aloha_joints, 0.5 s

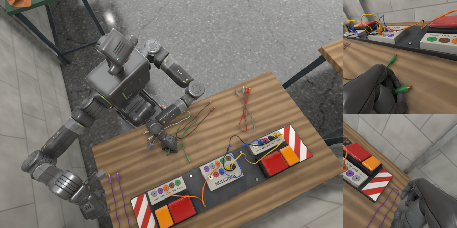R joints 131 87 -87 112 -102 96 -137, 422 -469 1042, 0 0 -100, 92 -38 0, 15, tips 17 26 107, 17 68 108, 6 43 74, -10 40 66, -22 39 59. L joints 86 1 -90 102 35 -97 130, 472 -131 816, 17 -36 -92, -91 -42 0, 3, tips 18 -33 106, 18 -57 108, 6 -44 74, -10 -40 66, -21 -39 59. Torso joints 185. Base. Camera 557 -159 1781, -23 21 -95, 76 65 -4
[1.508, 0.022, -1.579, 1.783, 0.603, -1.687, 2.267, 0.03, 0.018, -0.033, 0.106, 0.018, -0.057, 0.108, 0.006, -0.044, 0.074, -0.010, -0.040, 0.066, -0.021, -0.039, 0.059, 2.285, 1.516, -1.519, 1.950, -1.786, 1.670, -2.399, 0.15, 0.017, 0.026, 0.107, 0.017, 0.068, 0.108, 0.006, 0.043, 0.074, -0.010, 0.040, 0.066, -0.022, 0.039, 0.059, 0.185, 0.000, 0.000, 0.000]

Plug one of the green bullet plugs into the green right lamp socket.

[1.506, 0.020, -1.582, 1.780, 0.603, -1.686, 2.266, 0.00, 0.022, -0.061, 0.087, 0.025, -0.031, 0.088, 0.006, -0.044, 0.069, -0.010, -0.040, 0.061, -0.020, -0.039, 0.056, 2.286, 1.517, -1.519, 1.950, -1.787, 1.670, -2.399, 0.15, 0.017, 0.025, 0.107, 0.017, 0.068, 0.108, 0.006, 0.043, 0.074, -0.010, 0.040, 0.066, -0.021, 0.039, 0.059, 0.185, 0.000, 0.000, 0.000]
